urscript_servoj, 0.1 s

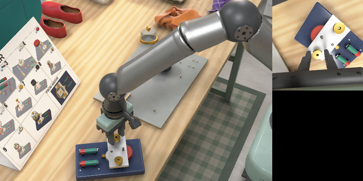R joints -35 40 -2 90 1 50 46, 518 321 74, 0 0 -100, 22 98 0, 34. Torso joints 514. Base. Camera 121 909 1027, 33 -60 -73, -87 -49 0
servoj([-0.6113, 0.7038, -0.0273, 1.5635, 0.0175, 0.8726, 0.7960])
rq_move(176)
set_torso([0.514])
set_base([0.000, 0.000, 0.0000])

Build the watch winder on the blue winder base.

servoj([-0.5292, 0.7044, 0.0906, 1.5654, -0.0804, 0.8716, 0.3868])
